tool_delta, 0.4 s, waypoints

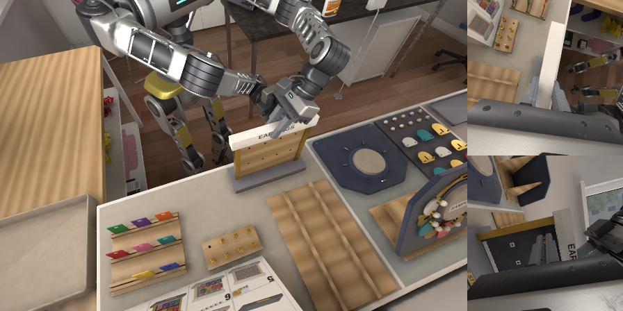R 155 491 436, 53 1 -85, 1 -100 -1, 5. L 90 442 375, -47 87 -17, -34 0 94, 26. Base. Camera 1491, -2 83 55, 100 3 0

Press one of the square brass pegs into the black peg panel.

R496500517501500500495 L495502510500500497474 B500500500
